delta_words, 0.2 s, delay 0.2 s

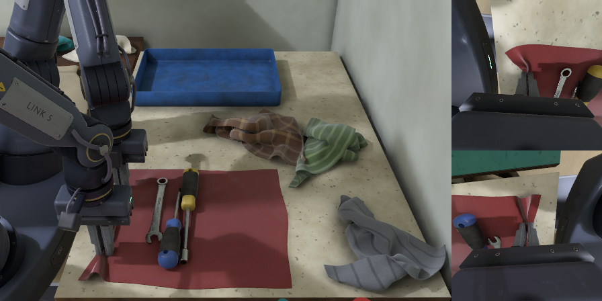R -206 598 543, 0 100 0, -100 0 1, 5. L -205 598 704, -1 100 0, 100 1 -1, 2. Base. Camera 611, 0 59 81, 100 0 0

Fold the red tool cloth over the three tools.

R right 6 down 2 near 1 tipaway 0 close 1 L right 6 down 2 away 1 tipaway 0 open 1
